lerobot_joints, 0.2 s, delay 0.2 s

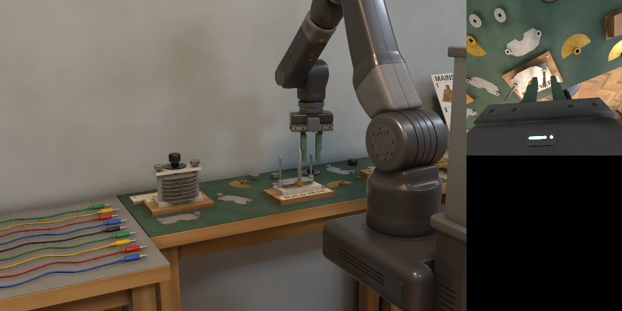R joints -4 35 101 0 45 26, 485 -37 100, -1 0 -100, -37 -93 0, 26. Torso joints 513. Base. Camera -826 749 494, 89 -38 -25, -40 -92 -3
{"j1.pos": -3.8, "j2.pos": 34.7, "j3.pos": 100.5, "j4.pos": 0.2, "j5.pos": 45.1, "j6.pos": 25.5, "grip.pos": 24, "t1.pos": 512.8, "forward.pos": 0.0, "left.pos": 0.0, "turn_left.pos": 0.0}

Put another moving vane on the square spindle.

{"j1.pos": 1.6, "j2.pos": 28.8, "j3.pos": 95.5, "j4.pos": 1.0, "j5.pos": 59.7, "j6.pos": 15.0, "grip.pos": 31, "t1.pos": 512.6, "forward.pos": 0.0, "left.pos": 0.0, "turn_left.pos": 0.0}
